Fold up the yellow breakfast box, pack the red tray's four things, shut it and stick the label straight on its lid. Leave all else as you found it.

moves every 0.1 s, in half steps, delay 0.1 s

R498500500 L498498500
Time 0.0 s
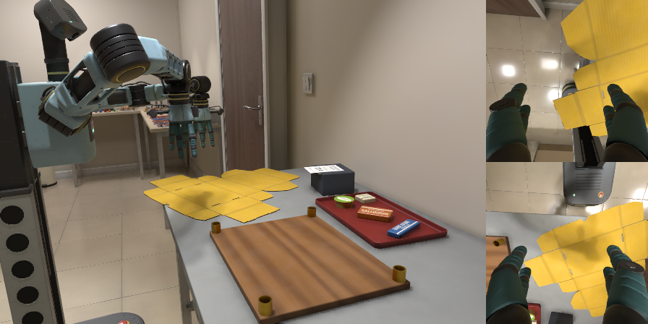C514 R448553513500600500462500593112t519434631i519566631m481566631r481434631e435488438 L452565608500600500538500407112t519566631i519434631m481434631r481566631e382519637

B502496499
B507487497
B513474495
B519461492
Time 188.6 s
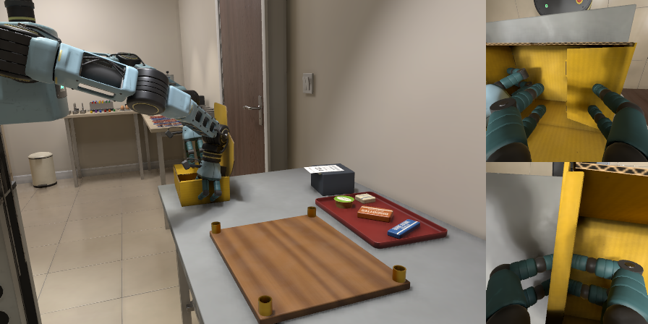C514 R460599524479597486459505591003t519489607i519508605m481504604r481483608e437509474 L451575562511598486474516595072t519545632i519457631m481457631r481544632e384491605

L483466557516500497500t500501500e476466523
L472456595514498499500
L466454623504498501500
L465438630495500507500
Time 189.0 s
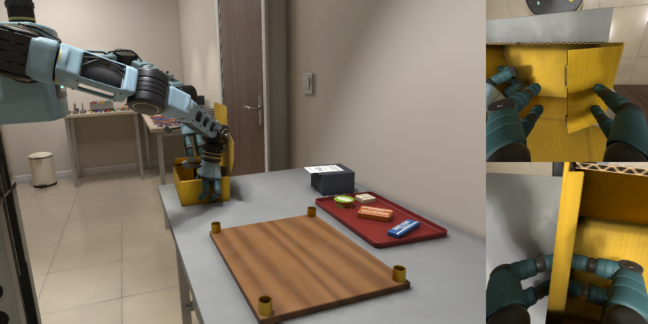C514 R460599524479597486459505591003t519489607i519508605m481504604r481483608e437509474 L448569573512599493474510596075t519546631i519454631m481455631r481546631e378486610

L468424615490500510500t500501499
L479432578t500500499
L488456541493500506500
hold
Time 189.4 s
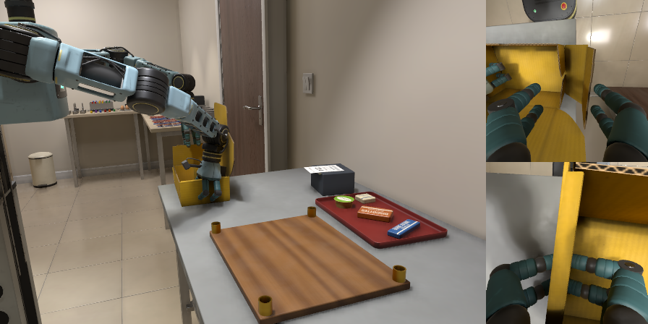C514 R460599524479597486459505591003t519489607i519508605m481504604r481483608e437509474 L443560588508599488473513595075t519546631i519454631m481455631r481546631e369484616

hold
hold
L500500500t500500501
L499502506t500497497i500504495m500504495r500496496
L490514541490502502500t500486486i500514484m500514484r500487485
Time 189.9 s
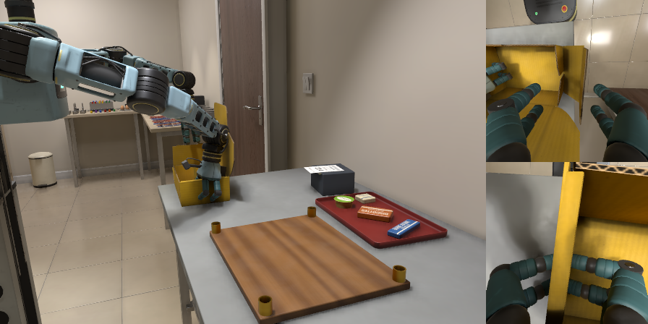C514 R460599524479597486459505591003t519489607i519508605m481504604r481483608e437509474 L443559589508599487473514595075t519546631i519454631m481455631r481546631e369483616

L479530580480502502500t500483482i500516482m500516482r500484482e473520516
L473550597461502498500t500490490i500509493m500508493r500491492
L474568591449500490500t500499499i500505498m500504498r500495498
L483592558446498486500t500501499i500499499m500499499r500500499
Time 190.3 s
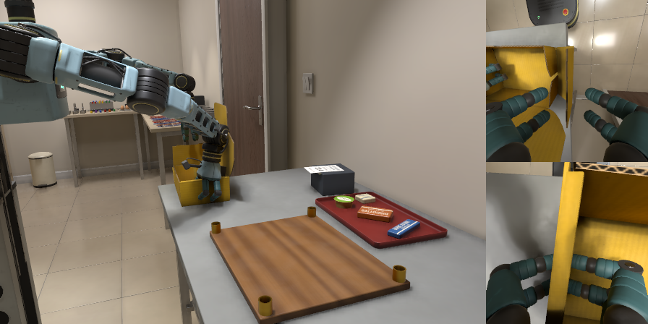C514 R460599524479597486459505591003t519489607i519508605m481504604r481483608e437509474 L441564599507597475474526593045t519530616i519469617m481469617r481531618e364488618

L494610522452498485500t500496497i500506496m500506496r500495497
L506608480460500486500t500497496i500502495m500503495r500498495
L514588448467500488500t500498499i500503498m500503498r500498498
L522550418471500489500t500495497i500508496m500508496r500492496e522544479
